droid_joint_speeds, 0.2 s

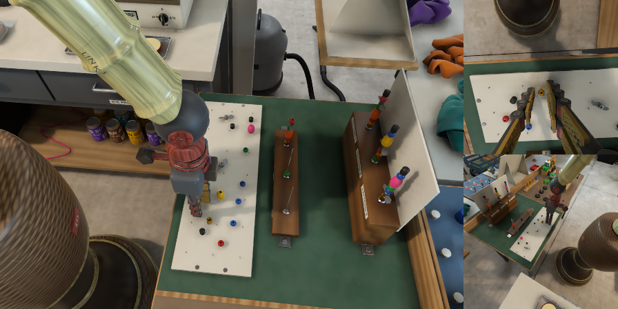R joints 5 11 39 104 0 25 10, 490 -38 24, 0 0 -100, 27 96 0, 22. Torso joints 257. Camera 514 -365 665, 9 57 -82, 99 -16 -1

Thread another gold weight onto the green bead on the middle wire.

[0.00, 0.01, 0.00, -0.01, -0.01, 0.01, 0.01, 0.94, 0.000]
